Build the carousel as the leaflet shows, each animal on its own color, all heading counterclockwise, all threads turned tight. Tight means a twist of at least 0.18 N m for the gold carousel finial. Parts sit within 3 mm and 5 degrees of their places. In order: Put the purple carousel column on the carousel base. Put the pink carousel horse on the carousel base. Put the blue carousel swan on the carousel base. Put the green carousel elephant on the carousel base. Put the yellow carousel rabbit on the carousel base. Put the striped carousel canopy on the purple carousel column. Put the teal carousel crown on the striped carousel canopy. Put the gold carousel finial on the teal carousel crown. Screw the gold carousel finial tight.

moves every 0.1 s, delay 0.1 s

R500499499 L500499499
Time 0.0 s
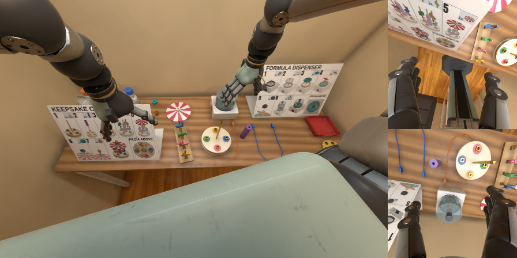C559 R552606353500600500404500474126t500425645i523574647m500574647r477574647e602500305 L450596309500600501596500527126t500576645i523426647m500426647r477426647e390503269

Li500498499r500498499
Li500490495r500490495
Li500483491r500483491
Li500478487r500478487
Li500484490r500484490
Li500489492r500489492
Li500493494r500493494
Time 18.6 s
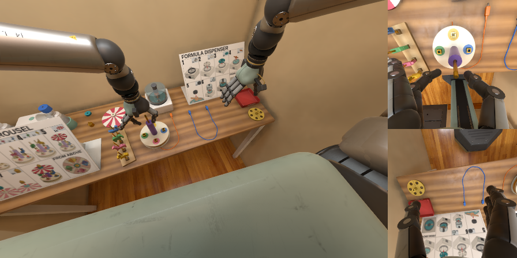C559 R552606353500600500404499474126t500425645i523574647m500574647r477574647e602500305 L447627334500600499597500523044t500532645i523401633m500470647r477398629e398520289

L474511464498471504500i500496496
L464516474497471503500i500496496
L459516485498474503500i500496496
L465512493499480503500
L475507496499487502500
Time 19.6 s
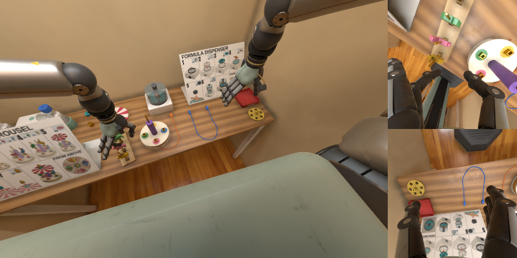C559 R552606353500600500404500474126t500425645i523574647m500574647r477574647e602500305 L425635317495600493563509577044t500532645i523402633m500470647r477398629e382526278

Li500496496
L501499500
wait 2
Li500496496
Li500494494
hold
Lt500497500i500495496m500504500
Lt500495500m500505500
Lm500505500
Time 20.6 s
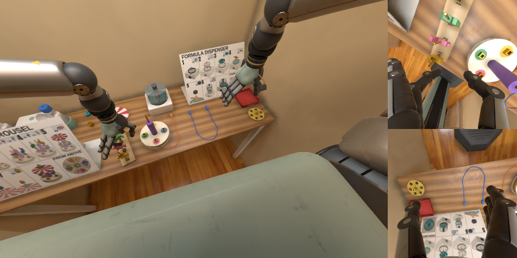C559 R552606353500600500404500474126t500425645i523574647m500574647r477574647e602500305 L425635318495600493564509577042t500531645i523400631m500471647r477398629e382526278

Lt500496500m500505500
Lt500496500m500505500
Lt500496500
Lt500500501m500501499
Lt500496499i500501501m500506498r500501501
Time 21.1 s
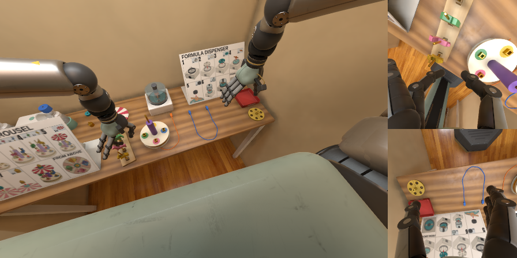C559 R552606353500600500404500474126t500425645i523574647m500574647r477574647e602500305 L425635318495600493564509577029t500525645i523397629m500478647r477398629e382526278

Lt500499500i500500499m500501500r500499500
Lm500501500
Lt500496499i500501501m500505499r500502502
Lt500499500i500498498m500499500r500501500
L495500499t500499500m500501500
L486502499m500496501r500498498
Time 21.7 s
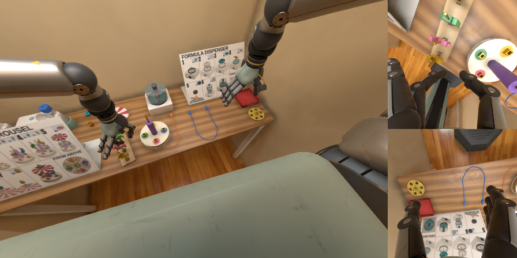C559 R552606353500600500404500474126t500425645i523574647m500574647r477574647e602500305 L425635318495600493564509577023t500523644i523400631m500482646r477400631e382526278

L475504498i500497497r500496496
L467505498i500496496r500496496
L467508498e484514486
L476511498i500497497r500496496
L485514498r500496496
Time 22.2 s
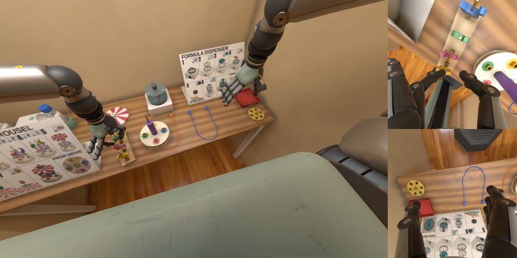C559 R552606353500600500404500474126t500425645i523574647m500574647r477574647e602500306 L412637318495600493564508577026t500523644i523400632m500479646r477401632e376529272

L495513499r500496496
L499509499i500497498
L500504499
Li500497497
hold
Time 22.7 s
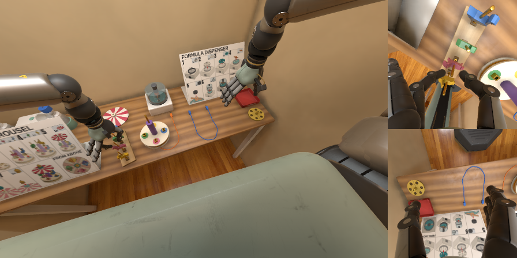C559 R552606353500600500404500474126t500425645i523574647m500574647r477574647e602500305 L408643317495600493564509577026t500523644i523399631m500479646r477401632e374534271

Lr500496496
Lt500498500m500503500r500496497
Lt500496500m500504500
Lm500504500
Lt500496500m500504500
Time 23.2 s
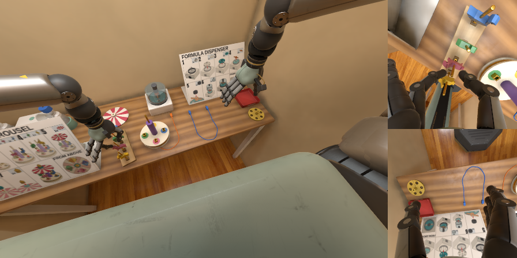C559 R552606353500600500404500474126t500425645i523574647m500574647r477574647e602500305 L408643317495600493564509577021t500520644i523397629m500482646r477398630e374534271

Lt500496500m500504500
Lm500504500
Lt500496500m500504500
Lt500496500m500504500
Lm500504500
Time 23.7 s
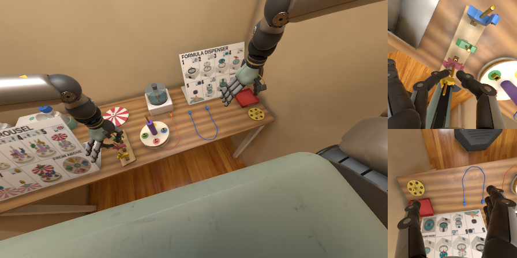C559 R552606353500600500404500474126t500425645i523574647m500574647r477574647e602500305 L408643317495600493564509577012t500516644i523397629m500487646r477397629e374533271

Lt500496500m500504500
Lt500496500m500505500
Lm500505500
Lt500496500m500505500
Lt500499499i500501501m500504498r500501500
Lt500495498i500504504m500509496r500503503
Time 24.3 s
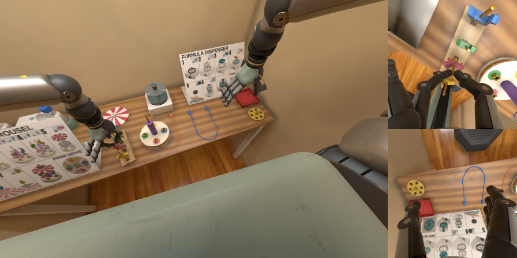C559 R552606353500600500404500474126t500425645i523574647m500574647r477574647e602500305 L408643317495600493564509577003t500512645i523397629m500492647r477398629e374533271

Lt500492496i500506505m500514492r500506505
Li500506505m500513493r500506505
L500495499t500490496i500506505m500513493r500507505
L500487498i500506505m500513494r500507505
L500481499i500507505
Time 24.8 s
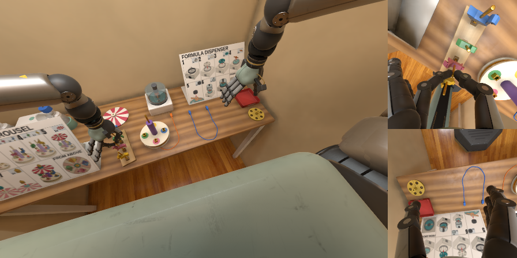C559 R552606353500600500404500474126t500425645i523574647m500574647r477574647e602500305 L408643317495600493564509577000t500511644i523403634m500493646r477407637e374533271

L499481499r500501501
L500486499
L500493499t500492497i500505503
Li500506503
hold
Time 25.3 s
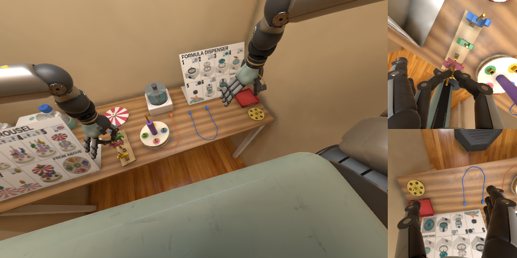C559 R552606353500600500404500474126t500425645i523574647m500574647r477574647e602500306 L408635317495600493564508577000t500511644i523412640m500493646r477411640e373530269

Li500505502
L502493499500497500500t500491496i500505502
L505482500501491500500i500505503
L508471501501486500500
L510461502501481501500
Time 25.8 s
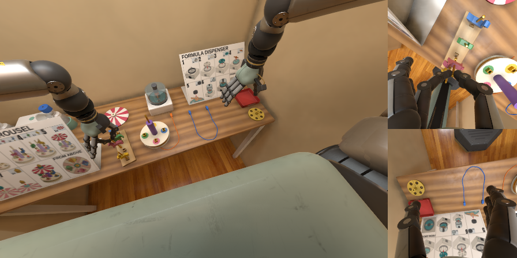C559 R552606353500600500404500474126t500425645i523574647m500574647r477574647e602500305 L409632317495600493559508580000t500511644i523420644m500493646r477411640e374528268

L513464503502474501500e506484498
L516474503502469500500e507487501
L519484504502464500500e509486504
L521492505502459500500i500499499e509491508
L521499504502457499500e506502510
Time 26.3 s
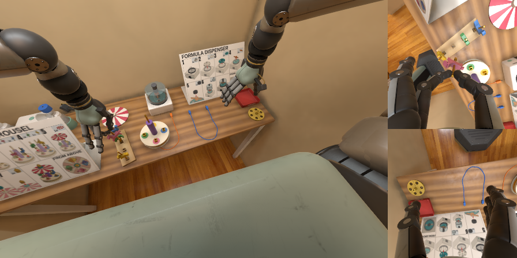C559 R552606353500600500404500474126t500425645i523574647m500574647r477574647e602500306 L418616320498600496504504600000t500511644i523422645m500493646r477411640e377519268

L523504504502455499500e504507511
L522507505501456499500i500501500e504510513
L522508505501456498500e504511513
L522508505501456498500e504511512
L523509504501455498500e504512512
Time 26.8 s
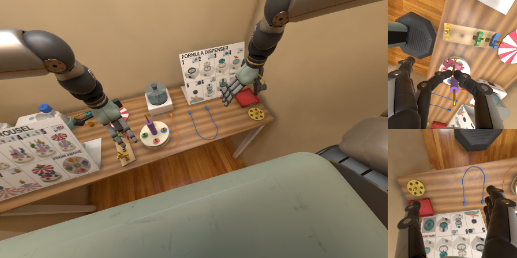C559 R552606353500600500404500474126t500425645i523574647m500574647r477574647e602500305 L430619323503600499429503570000t500511644i523422645m500493646r477411640e379524274

L522509504500456497500e505514513
L522508504499456497500e505513513
L522508504499456497500e506512513
L522509505499456497500e506511512
L521509504499458496500
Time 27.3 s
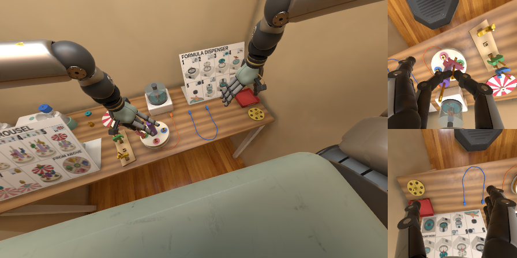C559 R552606353500600500404500474126t500425645i523574647m500574647r477574647e602500305 L442625326507600502400508495000t500511644i523422645m500493646r477411640e383531281

L520508504498461496500
L516505503498468497500
L511504502499476498500
L507502500499486498500
L503500499500494499500
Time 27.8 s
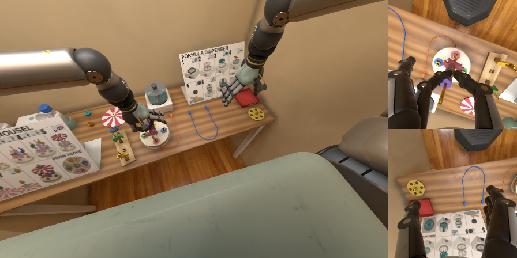C559 R552606353500600500404500474126t500425645i523574647m500574647r477574647e602500305 L451628328511599505420511442000t500511644i523422645m500493646r477411640e385536285

hold
hold
hold
hold
L499501499
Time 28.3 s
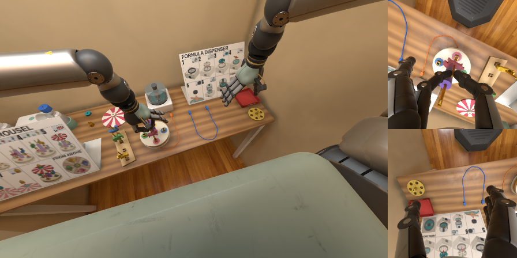C559 R552606353500600500404500474126t500425645i523574647m500574647r477574647e602500305 L451628328511599505423512437000t500511644i523422645m500493646r477411640e385536285

L499503499
L499505498
L499505498
L499505499
L499504499
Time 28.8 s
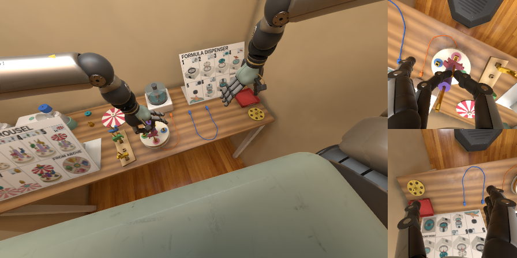C559 R552606353500600500404500474126t500425645i523574647m500574647r477574647e602500305 L451631328511599505423512438000t500511644i523422645m500493646r477411640e385537285

L499504499
L500504499
L500502499
L500501499
L500501499
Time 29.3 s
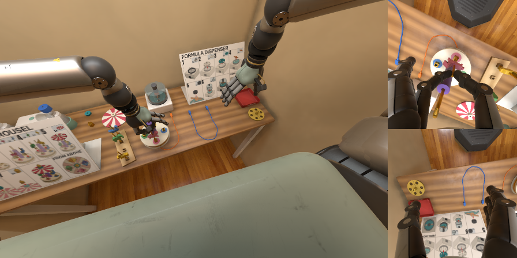C559 R552606353500600500404500474126t500425645i523574647m500574647r477574647e602500305 L451633328511599505423512438000t500511644i523422645m500493646r477411640e385539285

L500502498
hold
L500502499
L500504499e503498502
L500505499500499501500e503499503
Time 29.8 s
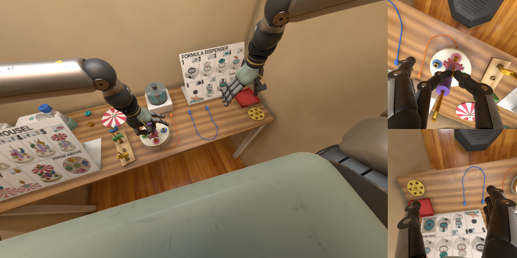C559 R552606353500600500404500474126t500425645i523574647m500574647r477574647e602500305 L451634328511599505423512438000t500511644i523422645m500493646r477411640e385540286

L500504499
L501504499500500501500
L500503499
hold
hold
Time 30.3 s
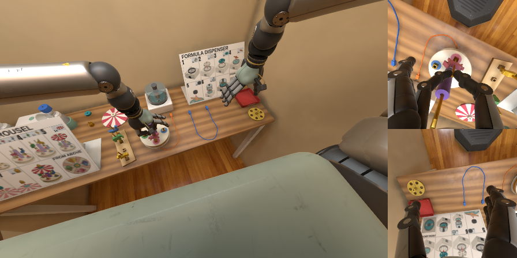C559 R552606353500600500404500474126t500425645i523574647m500574647r477574647e602500305 L451636328510599505423511437000t500511644i523422645m500493646r477411640e386540287

L500499499
hold
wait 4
Lt500495498m500507497
Lt500499500m500501500
Lt500501500m500499500
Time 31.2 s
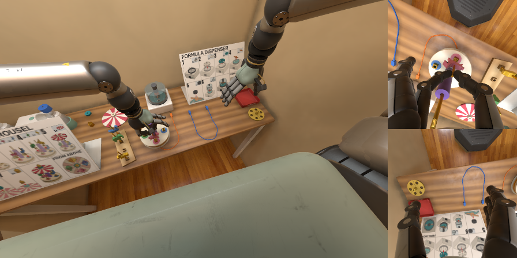C559 R552606353500600500404500474126t500425645i523574647m500574647r477574647e602500305 L451636328510599505423511437001t500511644i523422645m500492646r477411640e386540287

hold
Lt500501500m500500499
Lt500502500m500499500
Lt500505500m500496500
Lt500510500i500488494m500489500r500493495
Lt500508500i500483491m500491500r500491493
Lt500505500i500482489r500493495
Li500487491r500496497
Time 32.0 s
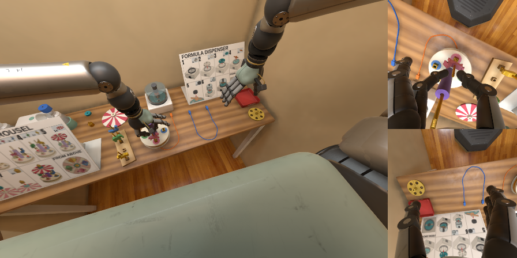C559 R552606353500600500404500474126t500425645i523574647m500574647r477574647e602500305 L451636328510599505423511437018t500519645i523414641m500483646r477407637e386540287

Li500492493r500496497
Li500493494r500496496
Lr500496496
Lr500496496
Lr500497498
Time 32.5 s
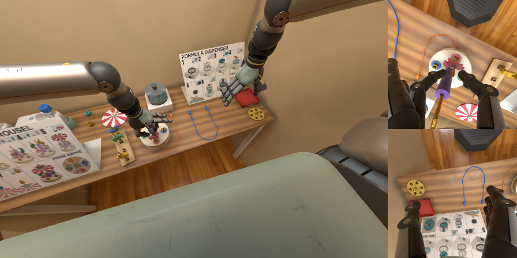C559 R552606353500600500404500474126t500425645i523574647m500574647r477574647e602500305 L451636328510599505423511437022t500521645i523399630m500481647r477403634e386540287

hold
L499494499t500502500m500498500
L498483501500501500500r500496496
L496469505500502500500
L493456510500503500500r500497497e501475493
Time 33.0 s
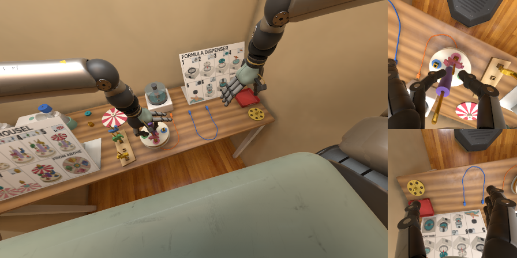C559 R552606353500600500404500474126t500425645i523574647m500574647r477574647e602500305 L451631329510599505422511438025t500522645i523398629m500480647r477400631e386536286

L489453515500505500500e505464491
L486459520501507500500e507467493
L479471526501509501500e508479498
L470486533500512501500e508492503
L463501536500514501500e508500507
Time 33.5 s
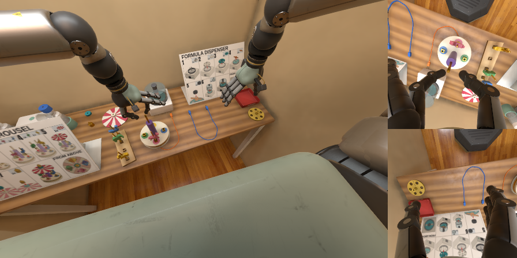C559 R552606353500600500404500474126t500425645i523574647m500574647r477574647e602500306 L444613338510599505416511447026t500522645i523398629m500479647r477398629e387524283

L459518530500514501500e504508508
L455529523501514501500e499516507
L454532515501514501500e495520504
L452532508501514500500
L452531504501513500500
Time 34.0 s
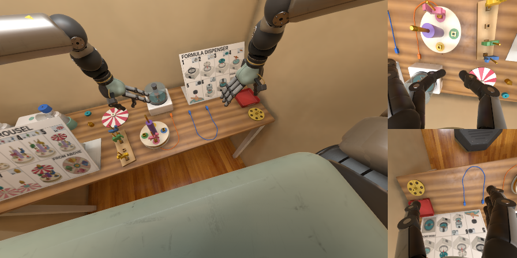C560 R552606353500600500404500474126t500425645i523574647m500574647r477574647e602500305 L422622353509600502405510470026t500522645i523398629m500479647r477398629e388528285

L457527501501511501500
L468520499501508501500
L480511499501505501500
L492504499
hold
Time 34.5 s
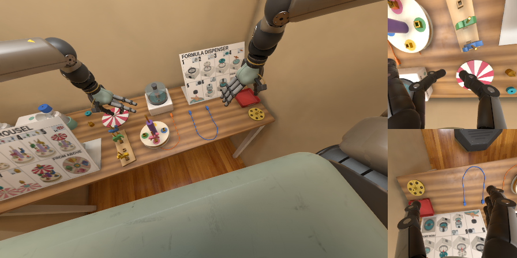C559 R552606353500600500404500474126t500425645i523574647m500574647r477574647e602500305 L402635355509600501401509488026t500522645i523398629m500479647r477398629e385535284

L500499498500500500500
hold
L500499499
L499500496
L495501488
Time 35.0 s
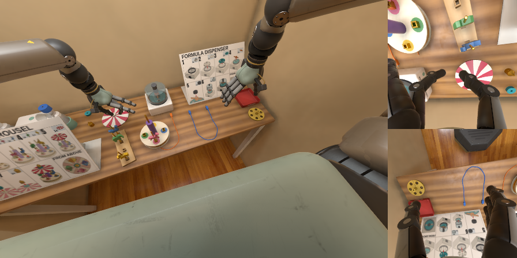C559 R552606353500600500404500474126t500425645i523574647m500574647r477574647e602500305 L402635355509600501401509488026t500522645i523398629m500479647r477398629e385535284

L490503479
L486505473
L486508473
L489511479
L494513488e491514493
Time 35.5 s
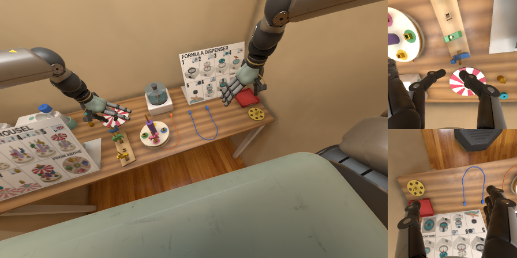C559 R552606353500600500404500474126t500425645i523574647m500574647r477574647e602500305 L397637345509600501401509488026t500522645i523398629m500479647r477398629e377536276

L498513494e495516498
L499510498e499512502
L500504499
hold
hold
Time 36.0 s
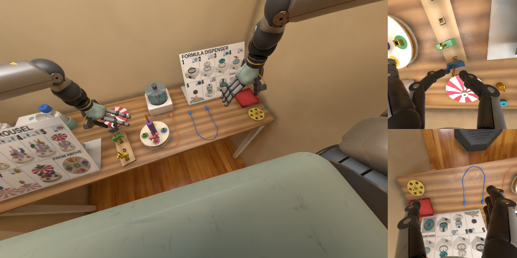C559 R552606353500600500404500474126t500425645i523574647m500574647r477574647e602500305 L395643342509600501401509488026t500522645i523398629m500479647r477398629e374541274

hold
Lt500498500m500503500
Lt500496500m500505500
hold
Lt500496500m500505500
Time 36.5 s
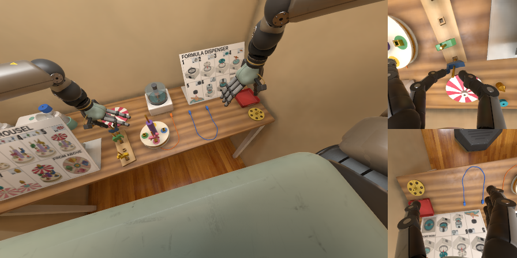C559 R552606353500600500404500474126t500425645i523574647m500574647r477574647e602500305 L395643342509600501401509488020t500520645i523398629m500483647r477398629e374541274

Lt500496500m500505500
Lt500496500m500505500
Lt500496500m500505500
Lt500496500m500505500
Lt500496500m500505500
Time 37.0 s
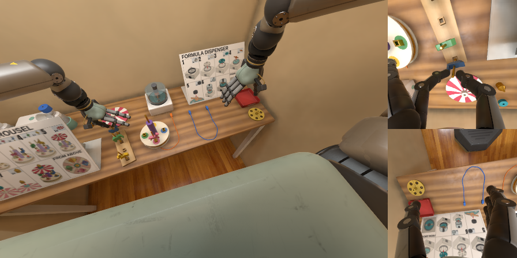C559 R552606353500600500404500474126t500425645i523574647m500574647r477574647e602500305 L395643342509600501401509488009t500515645i523398629m500489647r477398629e374541274

Lt500496501m500505500
Lt500496501m500505500
Lt500499500m500502499
Lt500496498i500502502m500508496r500502502
Lt500493496i500506505m500513493r500505504
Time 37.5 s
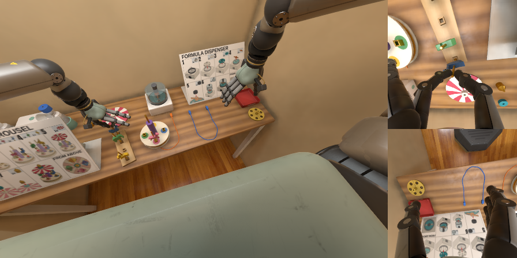C559 R552606353500600500404500474126t500425645i523574647m500574647r477574647e602500305 L395643342509600501401509488003t500512645i523398629m500492647r477398629e374541274

Lt500491495m500515492r500506505
Li500506505m500514494r500506505
Lt500491496i500506505m500514494r500506505
Li500507505r500507505
Li500507505r500507505
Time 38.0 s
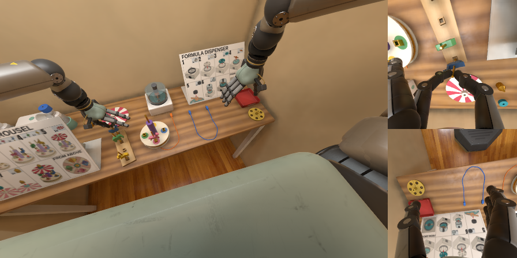C559 R552606353500600500404500474126t500425645i523574647m500574647r477574647e602500305 L395643342509600501401509488000t500511644i523406637m500493646r477406636e374541274

Lr500507504
Li500506504r500507504
Lr500507504
Lr500507504
Lr500507504
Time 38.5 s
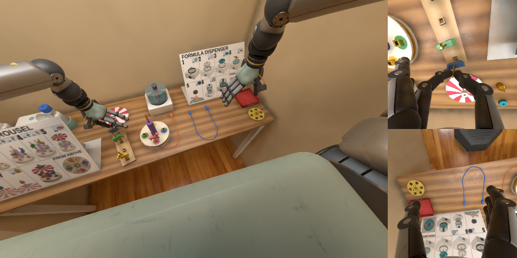C559 R552606353500600500404500474126t500425645i523574647m500574647r477574647e602500305 L395643342509600501401509488000t500511644i523414642m500493646r477415642e374541274

hold
hold
L500491499
L500483499
L500480498
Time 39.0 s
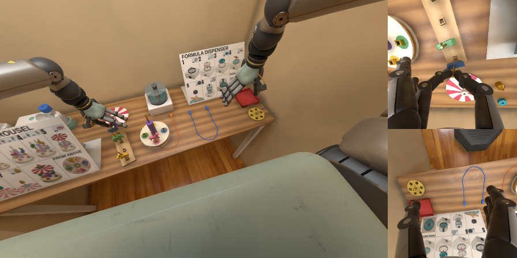C559 R552606353500600500404500474126t500425645i523574647m500574647r477574647e602500305 L395641342509600501401509488000t500511644i523415643m500493646r477421645e374541273

L500482498
L501489499
hold
hold
hold
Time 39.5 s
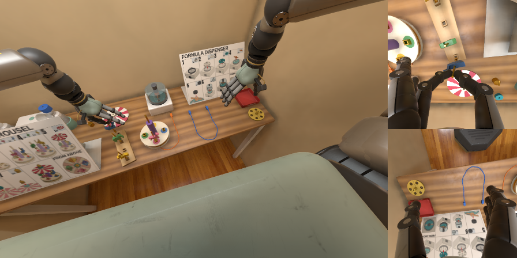C559 R552606353500600500404500474126t500425645i523574647m500574647r477574647e602500305 L395635341509600501401509488000t500511644i523415643m500493646r477421645e374538272

L507494507500491501500
L514489516499480501500
L523484526499469501500
L531480533499460500500e525499529
L537476535499456500500e533490532
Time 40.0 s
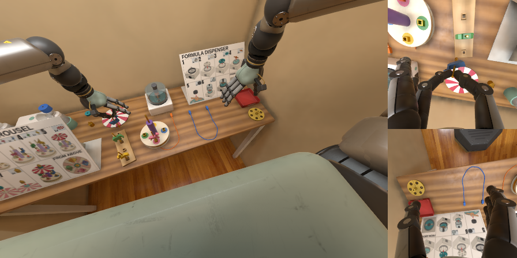C559 R552606353500600500404500474126t500425645i523574647m500574647r477574647e602500305 L404629352508600503415508447000t500511644i523415643m500493646r477421645e381537281

L540474533499454500500e536486530
L545473527499453500500e537484527
L550474519500456499500e535482521
L553476505502466500500e526484513
L555479491502477500500e519483506
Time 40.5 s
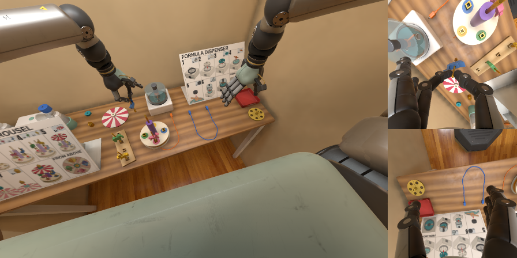C560 R552606353500600500404500474126t500425645i523574647m500574647r477574647e602500305 L426617365504600507473508404000t500511644i523415643m500493646r477421645e395530291

L552484478502488500500e512483501
L549489469503496501500e507488499
L543500465503499501500e504496501
L536512467502500501500e504504504
L525527476e504513508
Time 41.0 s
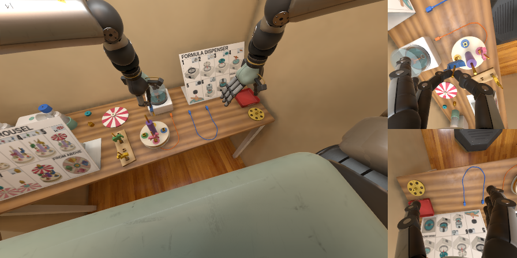C559 R552606353500600500404500474126t500425645i523574647m500574647r477574647e602500305 L454614350501599513488513402000t500511644i523415643m500493646r477421645e401523293

L516537483
L508533490
L504525493
L502512496501500500500
hold
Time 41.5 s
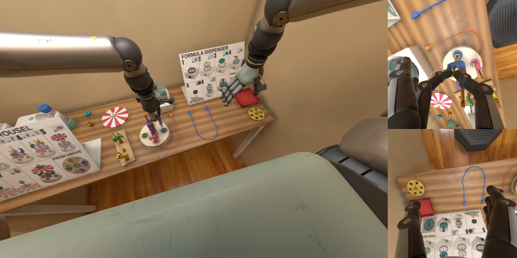C560 R552606353500600500404500474126t500425645i523574647m500574647r477574647e602500305 L460628345501599512488513402000t500511644i523415643m500493646r477421645e403530296

hold
hold
L499499499
hold
hold
L498499498
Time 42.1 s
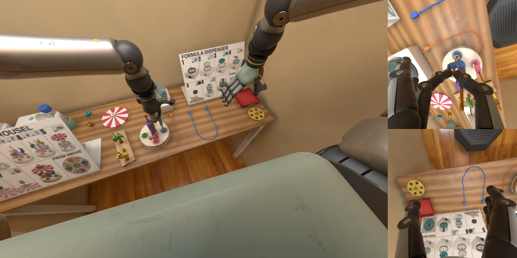C559 R552606353500600500404500474126t500425645i523574647m500574647r477574647e602500305 L460629345501599513488513402000t500511644i523415643m500493646r477421645e403531296

hold
hold
hold
L500500499
L501502499
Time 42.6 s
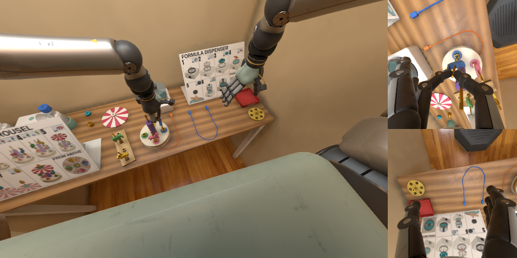C559 R552606353500600500404500474126t500425645i523574647m500574647r477574647e602500305 L459629345501599513488513402000t500511644i523415643m500493646r477421645e402531296

L501504499
L501505499
L501505498
L500505498
L499505498
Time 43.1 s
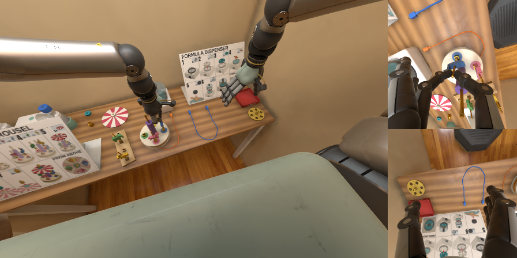C559 R552606353500600500404500474126t500425645i523574647m500574647r477574647e602500305 L460631345501599513488513402000t500511644i523415643m500493646r477421645e403533297

L499503499
L499501499
L499501499
hold
L500501499
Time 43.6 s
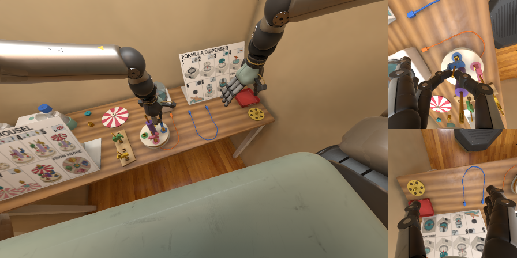C559 R552606353500600500404500474126t500425645i523574647m500574647r477574647e602500305 L460633345501599513488513402000t500511644i523415643m500493646r477421645e403534297

L500501499
L499503498500500499500
L498504498
L498505498500500499500
L499505499500501499500
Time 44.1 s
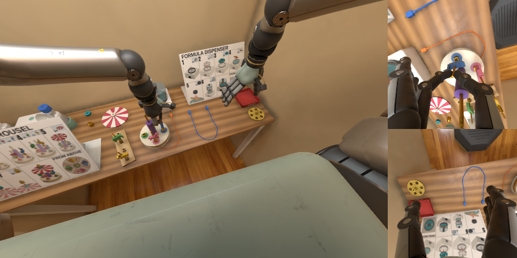C559 R552606353500600500404500474126t500425645i523574647m500574647r477574647e602500305 L460635345501599513488513402000t500511644i523415643m500493646r477421645e402535297

L499504499500501499500
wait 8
Lt500495498m500508496
Lt500499500m500501500
Lt500501500m500499500
hold
Lt500501500m500500499
